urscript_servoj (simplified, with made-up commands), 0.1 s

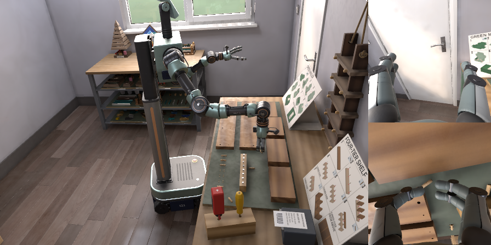R joints 25 47 64 42 -96 95, 481 -598 846, 0 0 -100, -40 -91 0, 19, tips 0 -18 129, 12 17 131, -12 17 131. L joints -5 14 128 0 -32 91, 588 268 1088, 100 -3 1, -2 -97 -24, 126, tips 0 75 145, 12 -74 147, -12 -74 147. Torso joints 707. Base. Camera 74 -1826 1784, 1 86 -51, 99 -7 -10
right: servoj([0.4287, 0.8290, 1.1095, 0.7408, -1.6671, 1.6511])
right: rq_move(217)
right: set_thumb([0.000, -0.018, 0.129])
right: set_index([0.012, 0.017, 0.131])
right: set_middle([-0.012, 0.017, 0.131])
left: servoj([-0.0920, 0.2528, 2.2377, -0.0036, -0.5570, 1.5837])
left: rq_move(0)
left: set_thumb([0.000, 0.075, 0.145])
left: set_index([0.012, -0.074, 0.147])
left: set_middle([-0.012, -0.074, 0.147])
set_torso([0.707])
set_base([0.000, 0.000, 0.0000])

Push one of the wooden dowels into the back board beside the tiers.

right: servoj([0.4361, 0.8214, 1.0923, 0.7308, -1.6591, 1.6418])
right: set_index([0.012, 0.018, 0.131])
right: set_middle([-0.012, 0.018, 0.131])
left: servoj([-0.0917, 0.2525, 2.2375, -0.0033, -0.5572, 1.5825])
set_base([0.000, 0.000, 0.0002])
